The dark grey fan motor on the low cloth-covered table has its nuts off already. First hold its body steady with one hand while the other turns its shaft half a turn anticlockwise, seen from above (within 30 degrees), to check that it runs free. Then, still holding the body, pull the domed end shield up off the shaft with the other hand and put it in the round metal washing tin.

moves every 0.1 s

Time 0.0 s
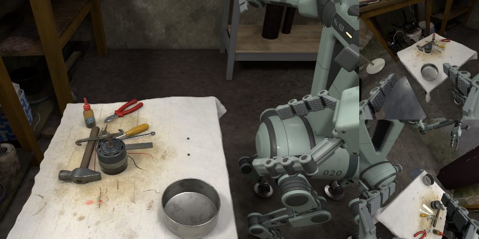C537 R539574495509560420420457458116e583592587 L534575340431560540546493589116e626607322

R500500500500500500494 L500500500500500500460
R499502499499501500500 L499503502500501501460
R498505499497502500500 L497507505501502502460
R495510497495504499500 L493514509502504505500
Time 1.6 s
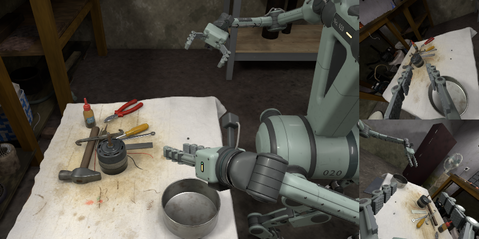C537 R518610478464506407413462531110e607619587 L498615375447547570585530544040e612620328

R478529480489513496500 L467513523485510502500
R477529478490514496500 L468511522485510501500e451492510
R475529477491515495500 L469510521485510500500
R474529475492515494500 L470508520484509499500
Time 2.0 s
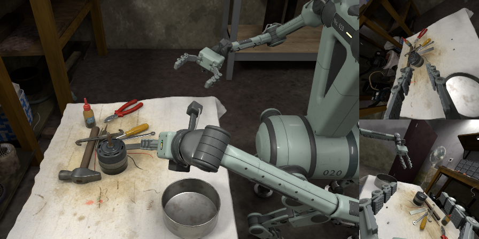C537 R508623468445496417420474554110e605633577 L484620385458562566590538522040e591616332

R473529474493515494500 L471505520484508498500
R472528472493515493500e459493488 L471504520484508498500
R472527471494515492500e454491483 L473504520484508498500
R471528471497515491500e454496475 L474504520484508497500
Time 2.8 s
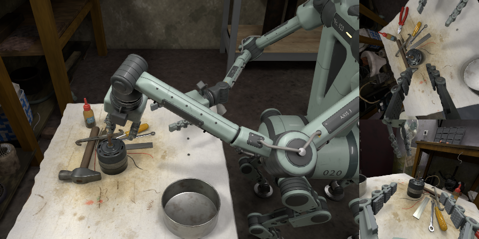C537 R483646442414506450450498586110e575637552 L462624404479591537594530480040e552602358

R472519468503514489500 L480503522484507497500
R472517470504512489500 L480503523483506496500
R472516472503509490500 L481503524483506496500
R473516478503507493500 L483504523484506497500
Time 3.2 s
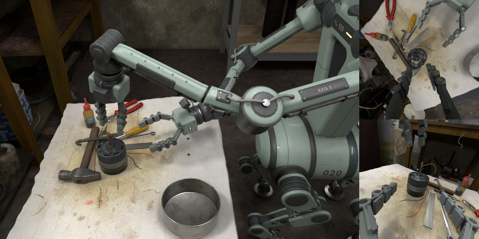C537 R473654431409520464464501593110e564637530 L454625413487598517592518466040e540590378

R475516484502504496500 L485504520486505498500
R480512489501502498500 L489503516490503498500
R486507494 L493503511493502499500
R492503497 L497502505496501500500
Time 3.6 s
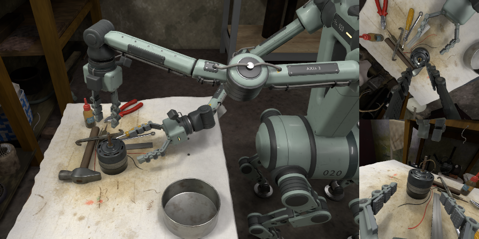C537 R464660426408524469468500595110e561636519 L449627420492600501591508458040e535581396

hold
hold
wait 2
L500500500
R499500500 L500501500500500500486
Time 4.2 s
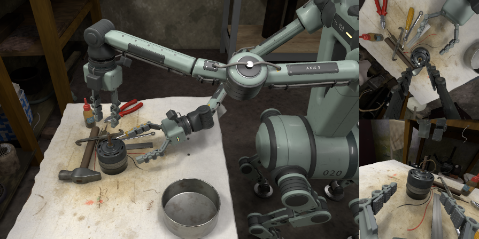C537 R464660426408524469468500595110e561636519 L449627420491600501591508459040e535581397

R496501499 L500503500
R492503497 L499505500
R486505495 L499509500
R481508494 L499514501
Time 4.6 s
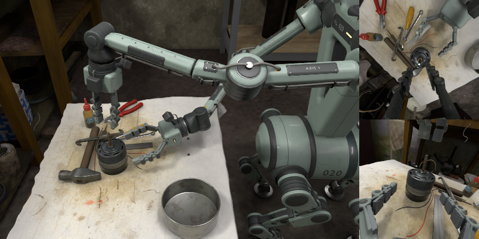C537 R460662425408524469468500595110e560635516 L449629420491600501591508458033e535582397

R478509493 L499518501500500499500
R478509492 L499519501
R481506494 L499518501
R486504496 L499515500
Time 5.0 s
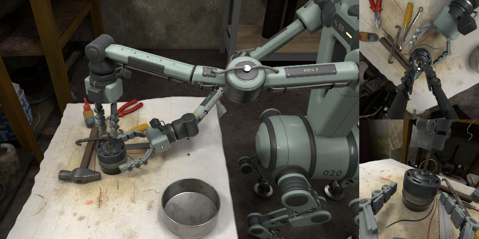C537 R451665422408524469468500595110e558632506 L448637420492600501591507459026e535585399

R492503497 L499510500
R496502498 L499506500
hold
L500501500
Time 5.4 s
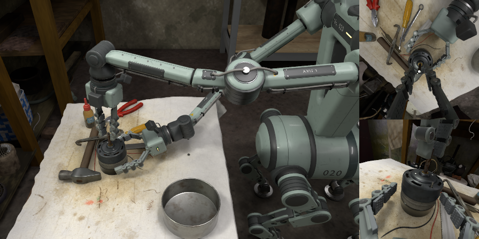C537 R448666421408524469468500595110e558631503 L448640421492600501591507458026e535586400

hold
hold
R500500500500500500466 L500500500500500500474
hold
L501500500
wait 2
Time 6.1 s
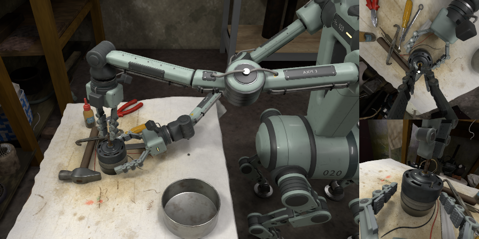C537 R448666421408524469468500595105e558631503 L448640421492600500591507459014e535587399

hold
hold
hold
hold
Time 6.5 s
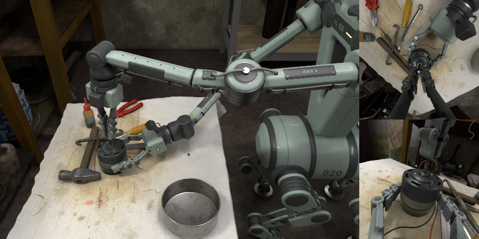C537 R448666421408524469468500595088e558632503 L448640420493600500591507458008e535586400

hold
hold
hold
hold
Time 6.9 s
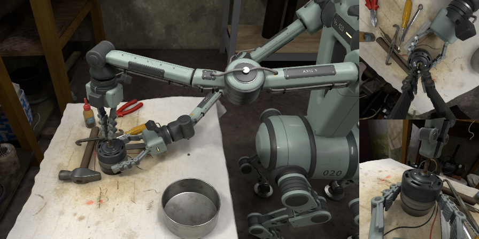C537 R448666421408524469468500595088e558632503 L448640420493600500591507458008e535586400

L499499500501491500500
L499499500502481500500
L499499501503471501500
L499499501503462501500
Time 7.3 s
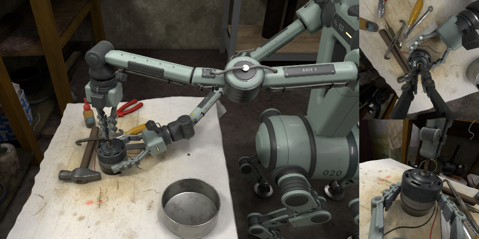C537 R448666421408524469468500595088e558632503 L448640420493600500598506484008e535586401

L499499501504457501500
R499500500500500499500 L499499500504455501500
L499499500503453501500
L500499501503453501500
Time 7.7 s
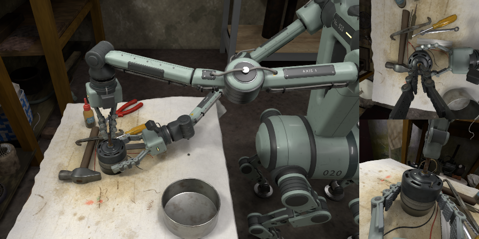C537 R448666421408524469468500595088e558632503 L448640421493600501587506550008e535586401

L500499500503454501500
L500499500504454500500e500505502
L500499500504453500500
L500499500503453500500
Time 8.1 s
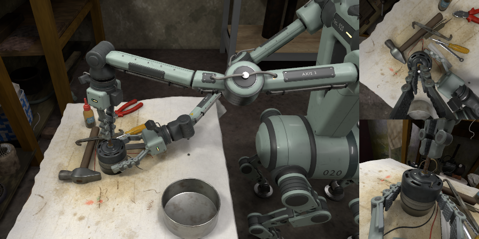C537 R448666421408524469468500595088e558631503 L448640420492600501534502594007e535588400

L500499500503453499500
R500500500 L500499501504453499500
L501499501504454500500
L501499501504454500500
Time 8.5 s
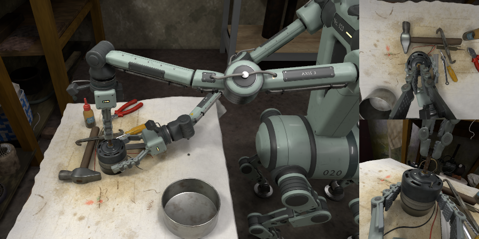C537 R448666421408524469468500595088e558631503 L448640420493600500464497593007e535588401

L500500501504455500500
L500499501504459500500
L500500501504467500500
L500500501503476501500
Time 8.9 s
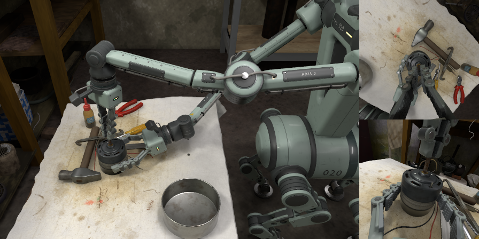C537 R448666421408524469468500595088e558631503 L448640420493600500418494556008e535588402

L500500501502487501500
hold
hold
L499500501501501500534
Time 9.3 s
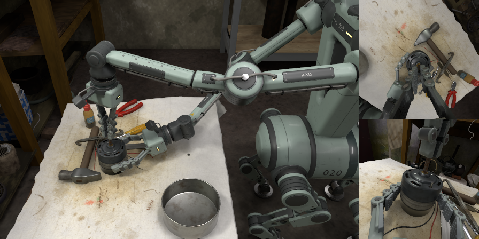C537 R448666421408524469468500595088e558631503 L448640420493600500411494546008e535589401

hold
hold
hold
L500500499500500501500
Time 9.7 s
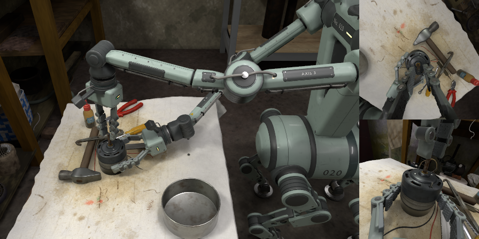C537 R448666421408525469468500595088e558631503 L448640421493600501412494546030e535588402

L500500499
hold
hold
hold
hold
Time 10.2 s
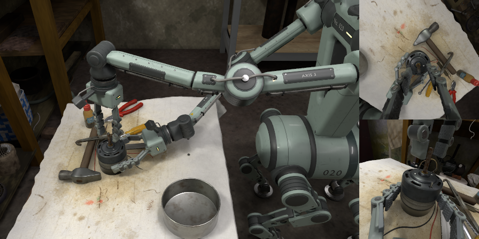C537 R448666421408525469468500595088e558631503 L448640421492600500412493546042e535589401

L500500500500508500540
L500500500499515500540
L500500500499517500540
L500500501498517500540
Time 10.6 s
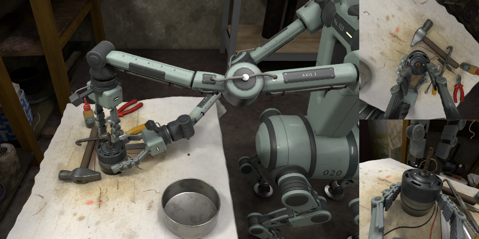C537 R448666421408525469468500595088e558631503 L448640421492600501423494564046e535589401

L500502500497517501540
L500504500496516503540
L500508499495515504540
L500510499494514505528e504520489
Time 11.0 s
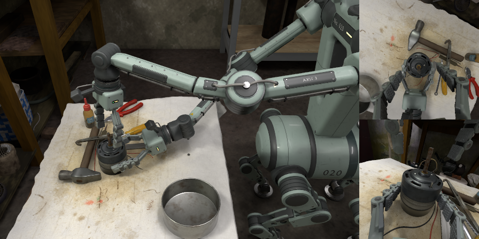C537 R448666421408525469468500595088e558631503 L448642421488599497439495579091e536592398

L500513500494513506500
L500515500494512507500
L500517500494511508500
L500517500494510508500
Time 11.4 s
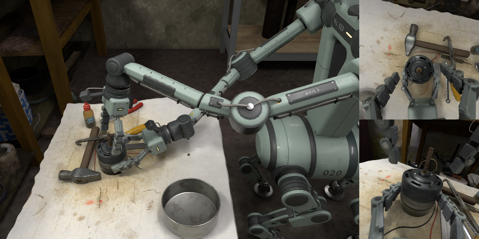C537 R448666421408525469468500595088e558631503 L448649421475596490457498590105e539602391

L501517500495508507500
L500515500496507507500
L500513500497505507500
L500511500498504505500
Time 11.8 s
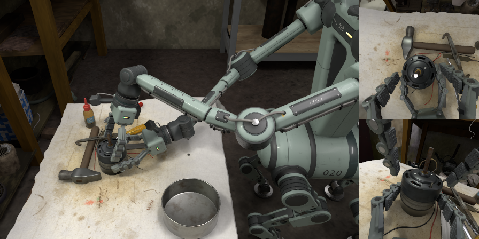C537 R448666421408525469468500595088e558631503 L448655421465593487466500594105e542609385

L500508500499502503500
L500505500500501502500
hold
L500501500500500500500
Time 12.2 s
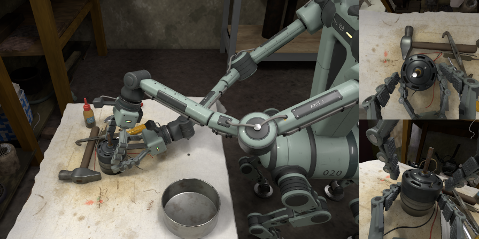C537 R448666421408525469468500595088e558631503 L448657421461591487468500595105e544611384

hold
hold
L500500500500500500471
hold
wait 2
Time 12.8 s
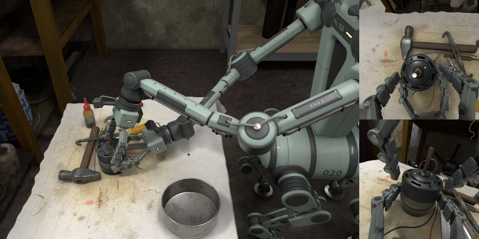C537 R448666421408525469468500595088e558631503 L448657421461591487468500595101e544611384

hold
hold
hold
hold
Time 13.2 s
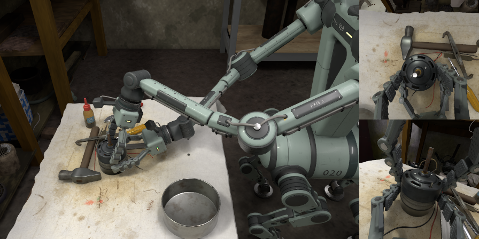C537 R448666421408525469468500595088e558631503 L448657421462591487468500595087e544611384

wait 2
L500499500
L500497500
L500494500
L500490500
L500482501
L500472501
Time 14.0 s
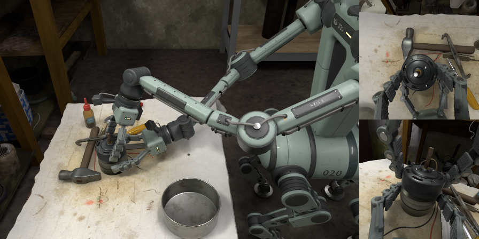C537 R448666421408524469468500595088e558631503 L448652421461591487468500595087e543610383

L500467501
L500467500
L500465500
L500468500
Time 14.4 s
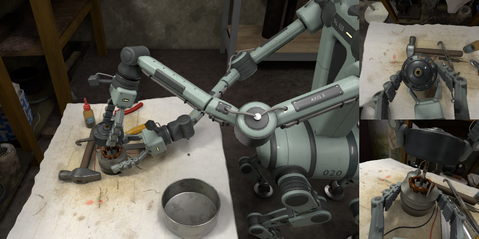C537 R448666421408524469468500595088e558631503 L448638421461591487468500595087e541603383

L500476500
L500484500
L500492500
hold
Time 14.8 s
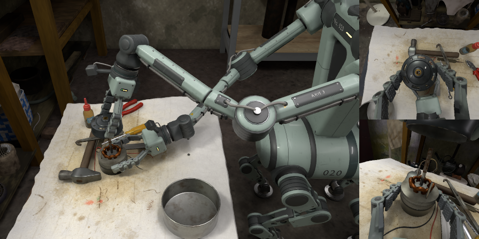C537 R448666421408525469468500595088e558631503 L448632421462591487468500595087e540600383

hold
hold
L505500496
L511500491
L519501483500501500500
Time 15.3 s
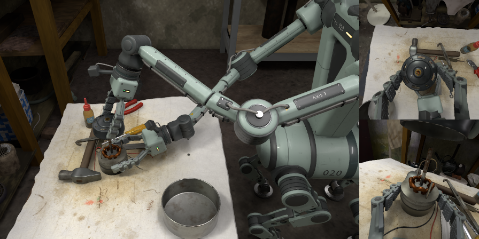C537 R448666421408525469468500595088e558631503 L451632419461591487468500595087e541601380

L528504476
L535507470500501499500e522517461
L539510467500502499500
L541513466
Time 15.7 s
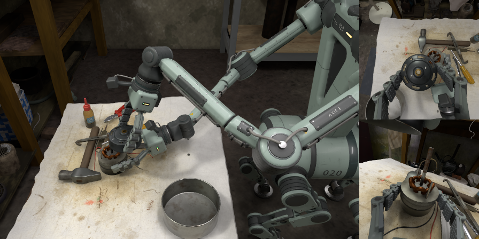C537 R448666421408524469468500595088e558631503 L465635407460591488470500595087e551608363

L541515465500501499500
L541516466
L541515465500501499500
L541516466
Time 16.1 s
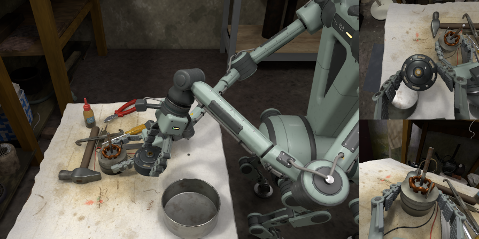C537 R448666421408524469468500595088e558631503 L481640394460591489471500596087e568611344

L540516466500501499500
L537515468500502499500
L534513471
L527510478
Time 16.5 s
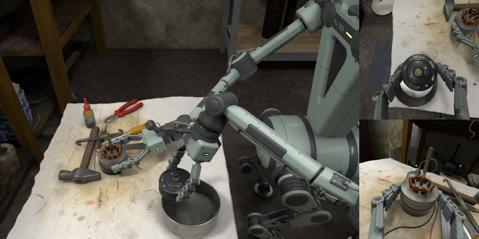C537 R448666421408524469468500595088e558631503 L498647380460591490474500596087e587607329

L518507485
L509503492
L503501498500501499500
L500500500
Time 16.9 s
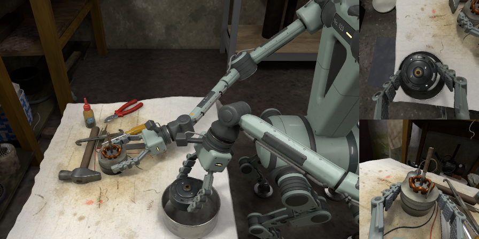C537 R448666421408525469468500595088e558631503 L505650374461591490474500597087e593603326

hold
L500500500
L500504500
L500510499
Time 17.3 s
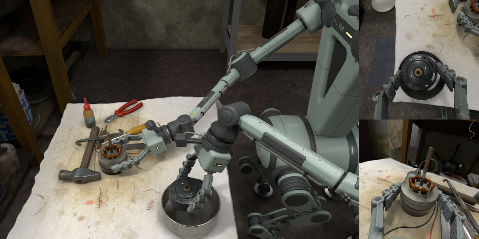C537 R448666421408525469468500595088e558631503 L505650374461591490475500597087e593603326

L500518500
L500525500
L501529499
L501529500
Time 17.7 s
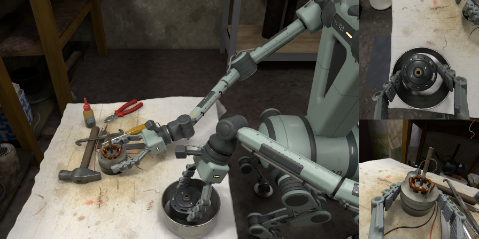C537 R448666421408525469468500595088e558631503 L505659374461591490475500597087e594606326

L501524500
L500518500
L500511500
L500506500
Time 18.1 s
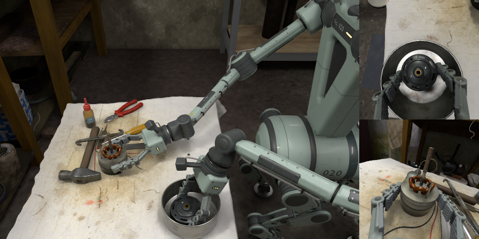C537 R448666421408524469468500595088e558631503 L505669374461591490475500597087e595609327

hold
hold
L501502500500499500510
L501502500500499500508
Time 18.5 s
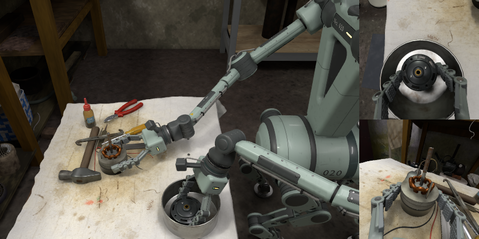C537 R448666421408524469468500595088e558631503 L505669374461591489474500597087e595609327

hold
hold
L499500500
hold
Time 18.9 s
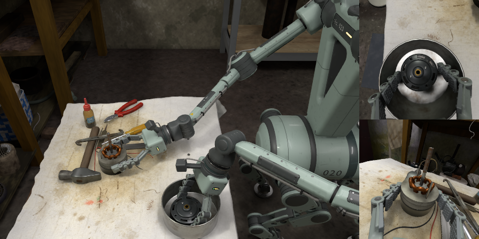C537 R448666421408524469468500595088e558631503 L505670374461591489474500597096e595609327

L500499500
hold
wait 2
R500500500500500500522 L500495500
L501489500
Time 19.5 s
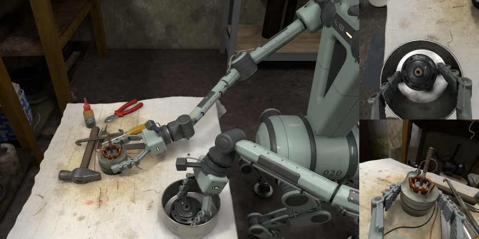C537 R448666421408524469468500595088e558631503 L505668374461591489474500596096e595609327

L502480501
L504472501
L508465502499500503500
L512461503498500506500
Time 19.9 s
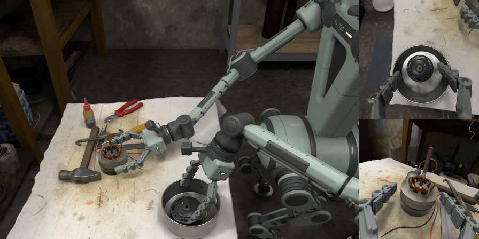C537 R448666421408524469468500595110e558631503 L508655375458590488474500597096e596604325

R503498501 L519462505498500509500
R506496502 L525463506497500513500
R513492504 L526468507496500514500
R521488506 L523473507497500513500
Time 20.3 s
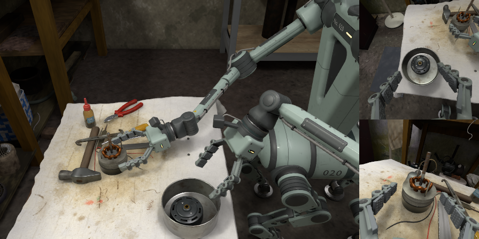C537 R451664422408524469468500595110e558632507 L517641377443581485474500597096e604593320

R529482510 L517481505498500509500
R533476511 L511488503498500506500
R532474510 L505495501
R527476509
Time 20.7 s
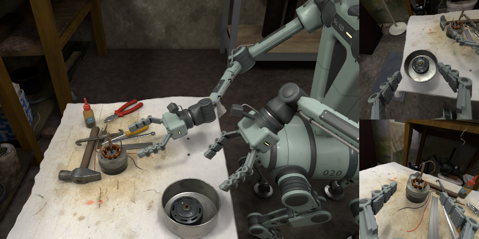C537 R466653427408525469468500595110e560634521 L522635379435574483474500597096e609587318

R519482507
R512489504
R506494501
hold
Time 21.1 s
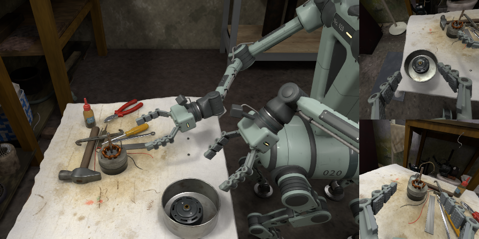C537 R471649428408525469468500595110e561634526 L522635379435574483474500597096e609587318

hold
hold
R500500500
hold
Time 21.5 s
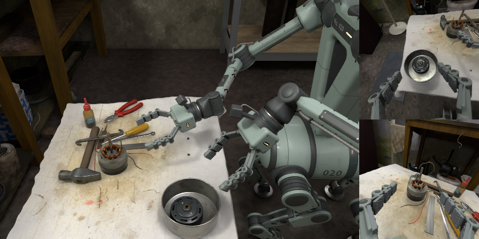C537 R471649428408524469468500595110e561634526 L522635379435574483474500597096e609587318

hold
hold
hold
hold
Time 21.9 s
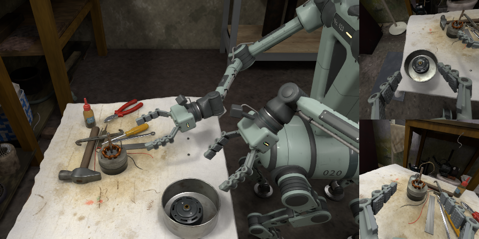C537 R471649428408524469468500595110e561634526 L522635379435574483474500597096e609587318

done
